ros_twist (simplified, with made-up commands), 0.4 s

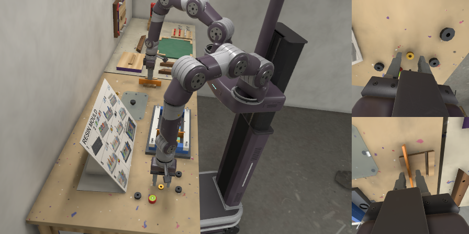R 341 -461 68, -1 0 -100, -25 -97 0, 28. L 401 316 34, 0 0 -100, -97 25 0, 44. Base. Camera 582 977 922, -23 -75 -62, -97 21 11

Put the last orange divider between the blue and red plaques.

right_twist: {linear: {x: 0.002, y: 0.003, z: -0.005}, angular: {x: 0.00, y: -0.01, z: 0.00}}
right_gripper: {position: 0.028}
left_twist: {linear: {x: 0.000, y: 0.002, z: -0.005}, angular: {x: 0.00, y: 0.00, z: 0.00}}
left_gripper: {position: 0.044}
cmd_vel: {linear: {x: 0.000, y: 0.000}, angular: {z: 0.000}}
